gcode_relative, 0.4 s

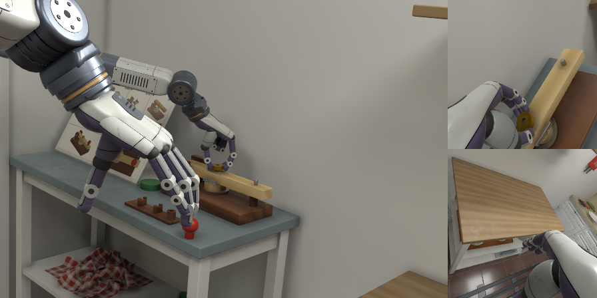R 488 -281 1161, 0 0 -100, 100 0 0, 96, tips 15 -12 123, 21 106 124, 4 106 125, -13 107 122, -28 104 102. L 598 574 981, -1 0 -100, -95 -30 1, 24, tips 16 -28 124, 24 -67 125, 6 -67 124, -10 -41 58, -21 -41 52. Base. Camera 562 -963 1409, 3 97 -24, 100 -1 8

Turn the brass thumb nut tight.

T2 G91 G1 X-0.5 Y0.5 Z-1.0 A0.2 B-0.4 C-30.4 S8.7
T2 M100 (little) -0.3 -0.8 -1.9
